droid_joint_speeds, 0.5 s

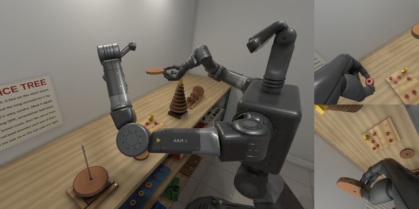R joints 92 32 -57 120 56 -97 -115, 519 -82 386, 98 22 -3, -4 7 -100, 8, tips 15 35 125, 24 57 125, 5 58 125, -10 43 56, -22 42 51. L joints 86 35 -35 79 77 -94 27, 574 196 366, -11 -39 -91, -97 26 0, 7, tips 16 -31 125, 16 -63 125, 7 -44 68, -10 -41 61, -22 -40 55. Torso joints 266. Base. Camera 26 680 646, 52 -72 -46, -80 -59 2

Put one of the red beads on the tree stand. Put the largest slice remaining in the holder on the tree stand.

[0.03, -0.06, -0.07, -0.02, -0.07, 0.01, -0.07, 1.00, 0.000, 0.000, 0.000, 0.000, 0.000, 0.000, 0.000, 0.000, 0.000, 0.000, 0.000, 0.000, 0.000, 0.000, 0.000, 0.00, 0.00, 0.00, 0.00, 0.00, 0.00, 0.00, 1.00, 0.000, 0.000, 0.000, 0.000, 0.000, 0.000, 0.000, 0.000, 0.000, 0.000, 0.000, 0.000, 0.000, 0.000, 0.000, 0.000, 0.000, 0.000, 0.000]
